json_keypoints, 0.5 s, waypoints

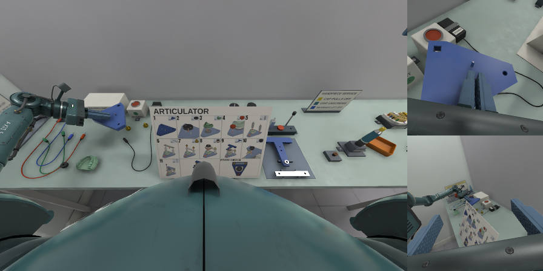R 348 -355 470, 38 92 -7, 93 -38 -1, 110. L 528 419 134, 40 -68 -62, -87 -50 0, 4. Base. Head 0 52. Camera 105 1 543, 61 0 -79, 0 -100 0
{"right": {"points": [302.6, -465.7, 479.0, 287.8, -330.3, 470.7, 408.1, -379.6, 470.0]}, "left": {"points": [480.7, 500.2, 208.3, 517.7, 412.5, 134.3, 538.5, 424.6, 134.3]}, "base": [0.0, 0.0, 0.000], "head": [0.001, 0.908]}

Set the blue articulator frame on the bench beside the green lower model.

{"right": {"points": [301.9, -466.1, 479.0, 287.2, -330.7, 470.7, 407.4, -380.0, 470.1]}, "left": {"points": [428.6, 548.6, 156.5, 473.6, 464.6, 82.9, 490.3, 476.0, 82.9]}, "base": [0.0, -0.1, 0.000]}
